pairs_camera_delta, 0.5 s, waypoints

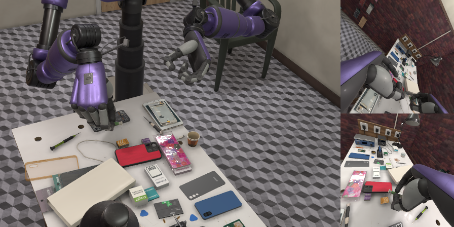R -217 41 1516, 22 73 64, -7 67 -74, 0, tips 29 65 196, 32 95 198, 11 79 111, -17 73 99, -38 73 90. L 16 -154 1585, -69 55 -47, -70 -69 21, 10, tips 29 -56 196, 30 -109 198, 11 -76 130, -17 -70 116, -37 -68 105. Camera 1126, 8 -77 -64

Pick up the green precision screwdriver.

R: position x=+44 y=-40 z=-12 rotation rx=+2.3 ry=+16.8 rz=-11.5 thumb thumb_x=+1 thumb_y=+6 thumb_z=-2 index index_x=+1 index_y=-5 index_z=-3 middle middle_x=+0 middle_y=+0 middle_z=+0 ring ring_x=-1 ring_y=+2 ring_z=-1 little little_x=+0 little_y=+1 little_z=-1 | L: position x=-20 y=+16 z=-13 rotation rx=-0.1 ry=-0.3 rz=-0.1 grip=-1 thumb thumb_x=+0 thumb_y=+1 thumb_z=+0 index index_x=+0 index_y=+1 index_z=+0 middle middle_x=+0 middle_y=-1 middle_z=+1 ring ring_x=+0 ring_y=-1 ring_z=+0 little little_x=+0 little_y=+0 little_z=+0
